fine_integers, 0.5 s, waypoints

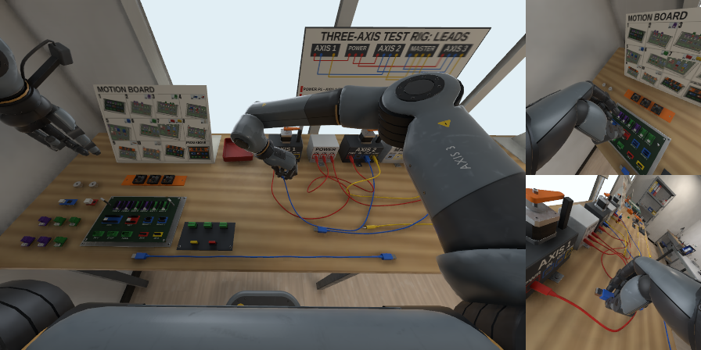R 515 -69 75, 3 -6 -100, -8 -99 6, 8, tips 15 34 124, 25 59 125, 6 57 126, -14 43 56. L 416 401 286, -1 -25 -97, -41 -88 23, 20, tips 16 -28 124, 25 -65 124, 6 -65 124, -13 -41 66. Base. Camera 119 1 559, 63 0 -78, 1 -100 0
51490,-6919,7550,30818,-1284,496,805,1476,3358,12389,2454,5878,12516,560,5748,12571,-1355,4274,5626,41637,40147,28612,28259,-6138,642,1973,1634,-2839,12400,2512,-6459,12432,560,-6464,12432,-1315,-4069,6631,0,0,0

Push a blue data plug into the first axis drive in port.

52028,-6881,7335,30816,-1282,396,0,1842,5417,11664,2354,4773,12111,560,4561,11982,-1345,4279,5618,42312,40155,28389,28249,-6127,547,1968,1643,-2848,12400,2546,-6528,12436,560,-6531,12442,-1337,-4077,6582,4038,1,-5
